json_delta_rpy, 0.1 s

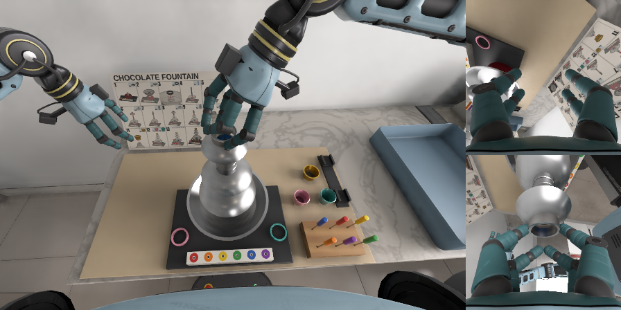R 353 16 409, -15 54 -83, -97 -26 1, 41, tips 18 -27 131, 19 30 131, -19 8 126, -19 -8 126. L 483 280 279, 11 -23 -97, 91 42 0, 65, tips 18 40 131, 19 -41 131, -19 -40 131, -19 40 131. Base. Head -3 54. Camera 127 -2 642, 59 -3 -81, -5 -100 0

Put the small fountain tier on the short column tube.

{"right": {"position": {"x": 0.1, "y": 0.0, "z": -2.1}, "grip": 0.24}}
